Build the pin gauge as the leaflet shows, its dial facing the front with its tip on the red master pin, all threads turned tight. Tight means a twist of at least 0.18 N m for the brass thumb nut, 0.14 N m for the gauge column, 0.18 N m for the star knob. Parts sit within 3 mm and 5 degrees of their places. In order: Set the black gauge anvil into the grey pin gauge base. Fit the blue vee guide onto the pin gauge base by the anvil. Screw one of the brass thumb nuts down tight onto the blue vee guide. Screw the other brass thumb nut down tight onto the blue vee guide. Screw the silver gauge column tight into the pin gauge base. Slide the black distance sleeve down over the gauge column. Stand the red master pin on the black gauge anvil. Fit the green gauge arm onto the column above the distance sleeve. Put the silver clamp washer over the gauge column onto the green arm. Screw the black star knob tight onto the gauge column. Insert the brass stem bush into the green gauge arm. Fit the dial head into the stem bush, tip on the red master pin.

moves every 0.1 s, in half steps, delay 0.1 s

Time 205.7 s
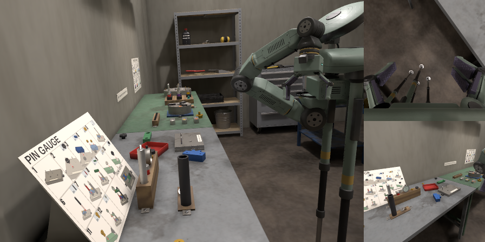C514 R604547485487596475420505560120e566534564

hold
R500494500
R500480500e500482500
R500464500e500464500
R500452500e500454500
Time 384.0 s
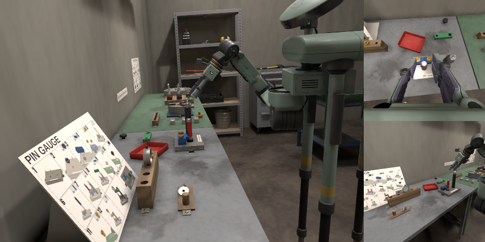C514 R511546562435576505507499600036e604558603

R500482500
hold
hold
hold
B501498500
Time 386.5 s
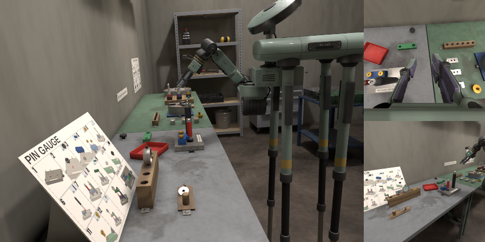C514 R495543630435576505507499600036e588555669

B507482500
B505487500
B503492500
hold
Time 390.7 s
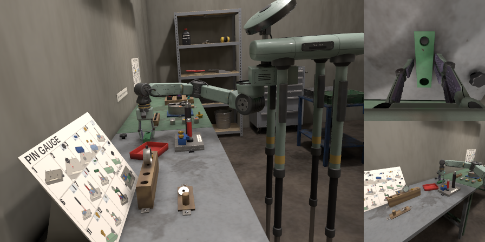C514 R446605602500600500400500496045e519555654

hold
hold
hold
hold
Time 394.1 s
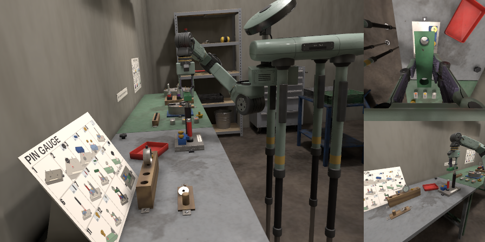C514 R502550576500600500400500496035e538519652

hold
R500500500
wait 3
R500508500
R502518502
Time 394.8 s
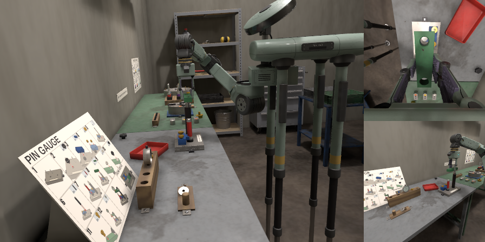C514 R502551576500600500400500496035e538520653

R502522502
R500518500
R500516500
R500518500
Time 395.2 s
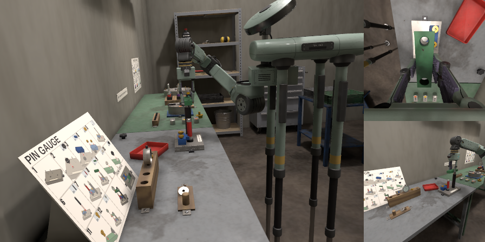C514 R502555576500600500400500496035e538522654

R500522500
R500524500
R500522500
R500516500
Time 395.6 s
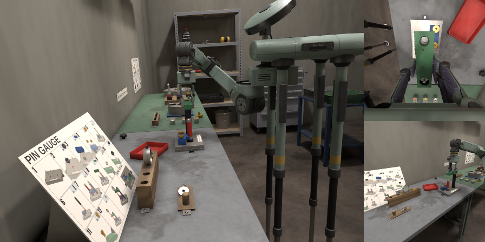C514 R502560576500600500400500496035e537524656

R500508500
hold
hold
R500502500498500500510
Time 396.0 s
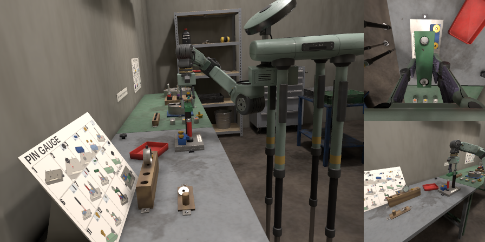C514 R502562576500600500400500496035e537525656

R500500500498500500512
hold
hold
hold
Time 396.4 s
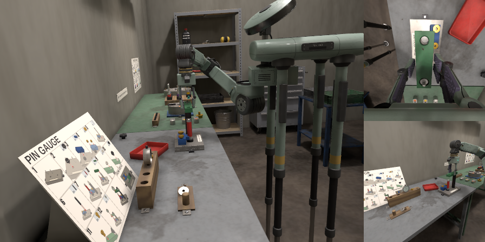C514 R502562576500600499400500496047e537525656

R500498500
R500488500
R500476500
R500464500
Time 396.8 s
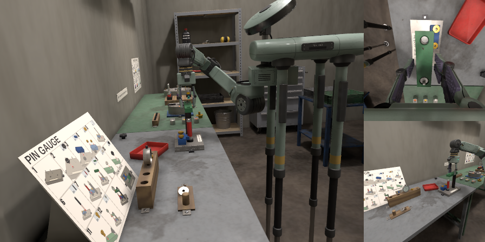C514 R502560576500600499400500496047e537525656

R500458500
R500466500
R500476500
R500488500
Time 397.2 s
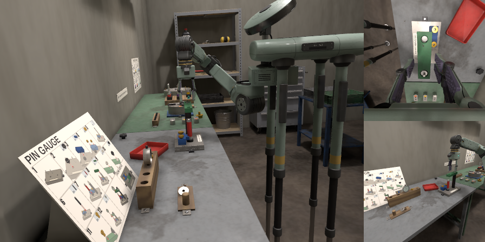C514 R502552576500600499400500496047e537522654

R500494500
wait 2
R500500500
hold
B500501501
B501506505
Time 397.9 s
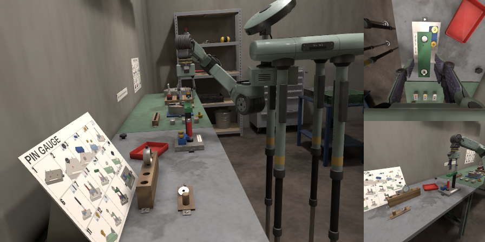C514 R502551576500600499400500496047e537521654

B502515513
B503524520
B503530525
B503530525
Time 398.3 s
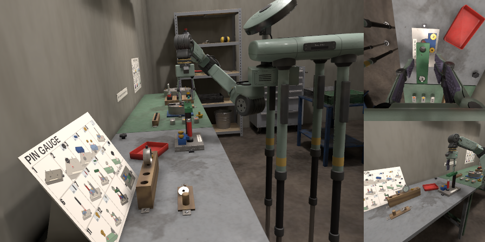C514 R501551566500600499400500493047e534521645

B503525521
B502515512
R499500504500500500500
hold
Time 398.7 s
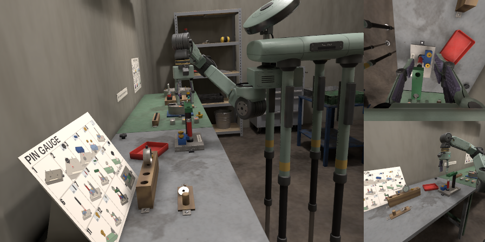C514 R499551547500600500401500487047e527521628

hold
hold
R501500498
hold
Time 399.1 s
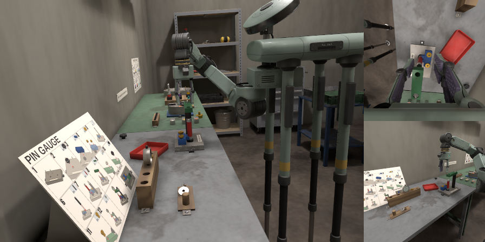C514 R499551548500600500401500487047e527521629

hold
hold
R498504474
R497510446e460496462
R495514412502502507500e437498437
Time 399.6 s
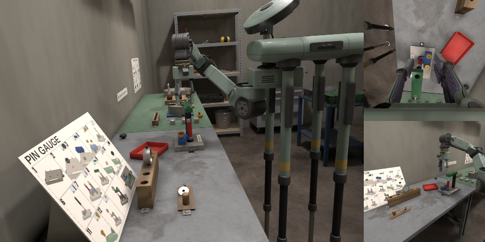C514 R499552545500600500401500487047e526520627

R491518387498502518504e423504420
R489522372486502535500e424518422
R489522368470504551500e434534438
R488520365455504561500e439548448
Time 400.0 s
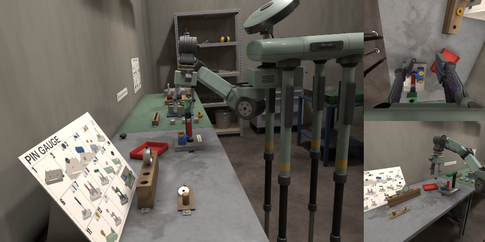C514 R497556521482598495402482489051e511521612

R487518361446500562500e442554451
R490516364446498548500e440562438
R494516365456498530500e445550419
R495520363477498505500e458520391
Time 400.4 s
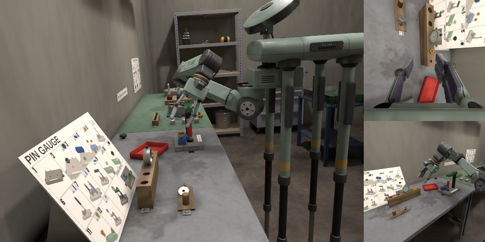C514 R495560492448577464416445503051e499531600

R495522370504500482500e474492374
R493522386526504465500e489482353
R495522401542506455500e503484339
R497520415549506455500e515494334
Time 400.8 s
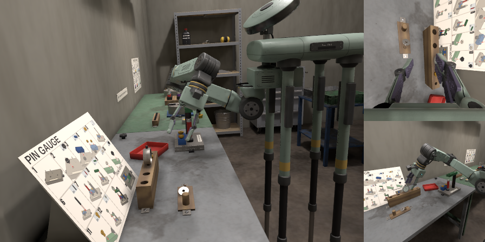C514 R493565466460587471409459501051e493532572

R500520429549506461500
R501524439547506467500e541502356
R499524447544506470500e552510361
R499528458535506476500
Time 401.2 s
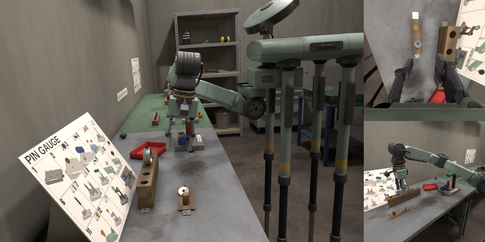C514 R493570451487599506401487496051e498531539

R500538468529504482500
R499544479525502487500e544516424
R500546481525502489500e555500428
R501544484522504490500e563498430
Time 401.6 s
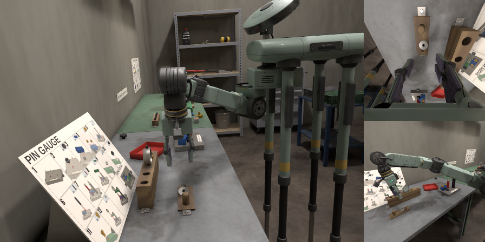C514 R493578445501596528400502498051e508536517

R501564492515502492500e533514458
R499586504509502497500
R500578513
R502552513
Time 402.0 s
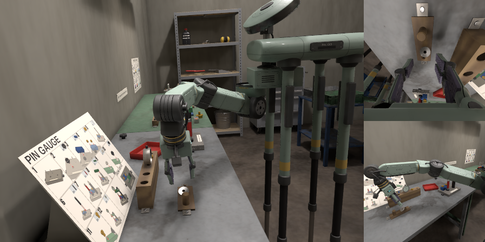C514 R493593444506592539400507500051e515539507

R503524509
R500512506
hold
hold
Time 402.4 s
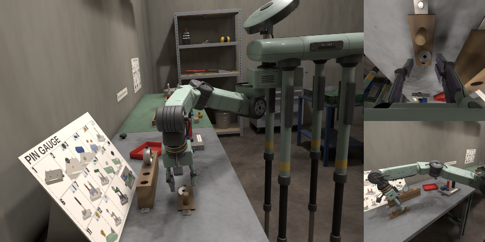C514 R494598446506592538400507500051e511540510

hold
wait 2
R501512503503502499500
R501524504503504499500
R501526504
